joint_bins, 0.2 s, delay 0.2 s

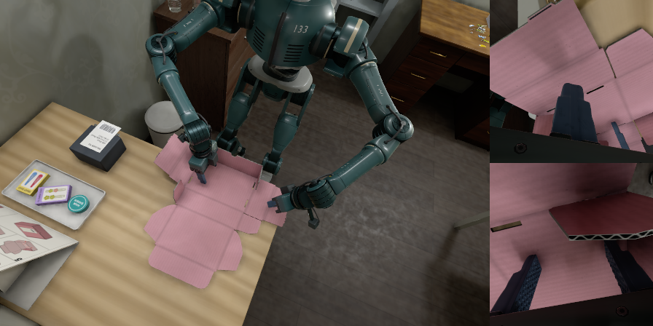R joints 80 18 -95 73 -91 70 -38, 531 -36 817, 2 18 -98, -100 -5 -3, 70. L joints 78 46 -88 74 -70 68 -108, 549 213 851, 3 -48 -88, 77 -55 32, 0. Torso joints 353. Base. Camera 900 179 1632, -49 -12 -86, -43 90 12

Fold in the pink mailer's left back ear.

130 135 122 149 101 116 149 161 127 128 134 113 137 121 154 1 128 128 128 128
